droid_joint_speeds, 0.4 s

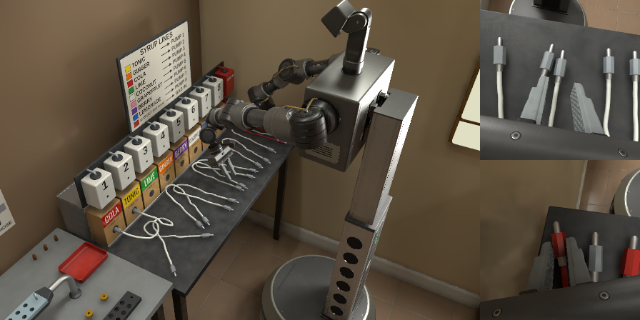R joints 69 14 -143 39 -73 31 93, 442 -414 18, -54 -27 -80, -45 89 0, 17. L joints 73 -15 -145 32 -68 58 140, 469 76 66, -56 1 -83, 2 100 0, 29. Torso joints 858. Camera -325 1288 1295, 41 -67 -62, -84 -53 1

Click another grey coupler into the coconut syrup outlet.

[0.00, 0.00, 0.00, 0.00, 0.00, 0.00, 0.00, 1.00, -0.13, 0.25, 0.55, 0.12, -0.03, -0.49, -0.15, 0.80, 0.000]
